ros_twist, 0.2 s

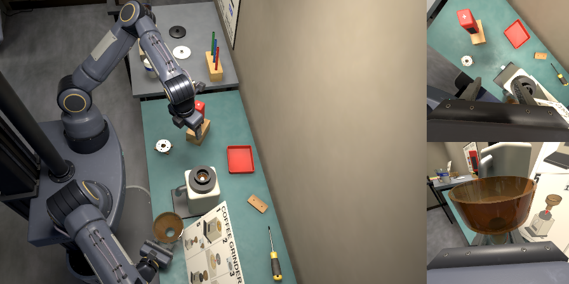R 314 -239 39, 59 76 -26, 79 -61 0, 40. L 431 11 340, 13 3 -99, 61 -79 6, 72. Base. Camera 338 -600 1281, 15 50 -85, 98 -20 5

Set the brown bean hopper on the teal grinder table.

right_twist: {linear: {x: 0.000, y: 0.000, z: 0.000}, angular: {x: 0.00, y: 0.00, z: 0.00}}
right_gripper: {position: 0.036}
left_twist: {linear: {x: 0.021, y: -0.128, z: -0.046}, angular: {x: -0.02, y: 0.13, z: -1.68}}
left_gripper: {position: 0.072}
cmd_vel: {linear: {x: 0.000, y: 0.000}, angular: {z: 0.00}}
